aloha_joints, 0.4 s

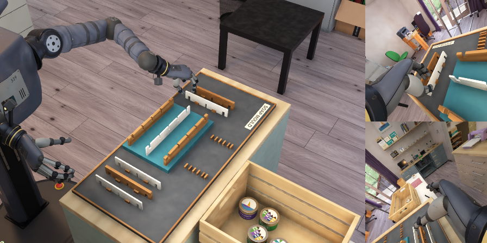R joints 76 55 -57 140 -145 87 -35, 516 -139 325, 63 66 -41, 71 -71 -6, 96, tips 15 -12 123, 21 106 124, 4 106 125, -13 107 122, -28 104 102. L joints 20 73 -21 115 25 -82 73, 517 496 100, 16 20 -97, -72 -65 -25, 21, tips 15 -28 124, 24 -65 126, 6 -65 125, -10 -40 66, -22 -39 60. Torso joints 686. Camera 1234 -667 1273, -38 60 -70, 85 53 -1
[0.343, 1.271, -0.367, 2.001, 0.442, -1.424, 1.268, 0.22, 0.015, -0.028, 0.124, 0.024, -0.065, 0.126, 0.006, -0.065, 0.125, -0.010, -0.040, 0.066, -0.022, -0.039, 0.060, 1.327, 0.956, -0.994, 2.445, -2.528, 1.521, -0.610, 1.00, 0.015, -0.012, 0.123, 0.021, 0.106, 0.124, 0.004, 0.106, 0.125, -0.013, 0.107, 0.122, -0.028, 0.104, 0.102, 0.686]

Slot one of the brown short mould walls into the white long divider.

[0.388, 1.161, -0.308, 1.806, 0.397, -1.481, 1.580, 0.22, 0.015, -0.029, 0.124, 0.024, -0.065, 0.126, 0.006, -0.065, 0.125, -0.010, -0.040, 0.065, -0.022, -0.039, 0.059, 1.330, 0.955, -0.992, 2.444, -2.524, 1.522, -0.612, 1.00, 0.015, -0.012, 0.123, 0.021, 0.106, 0.124, 0.004, 0.106, 0.125, -0.013, 0.107, 0.122, -0.028, 0.104, 0.102, 0.684]
